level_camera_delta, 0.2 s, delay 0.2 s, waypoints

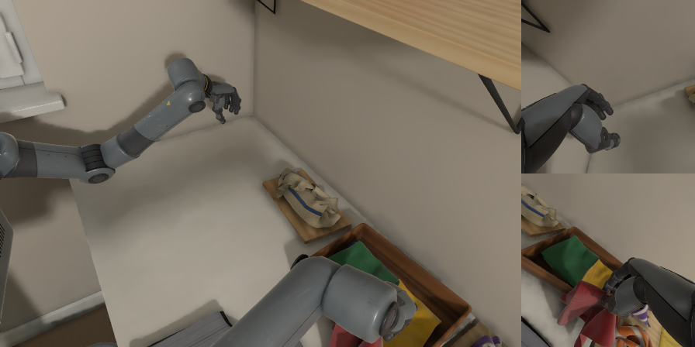R 213 594 310, 0 100 1, 82 -1 58, 0, tips 17 42 121, 24 57 124, 6 58 125, -13 52 121. L -82 556 947, 13 98 17, -57 21 -79, 36, tips 17 -20 124, 26 -73 125, 6 -74 124, -15 -74 121. Camera 740, 2 64 77, 100 -3 0

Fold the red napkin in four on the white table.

R519510518503500495501t502514494i499489496m500495497r500501500 L500500501500500500499t500500500i500500500m500501500r500499500
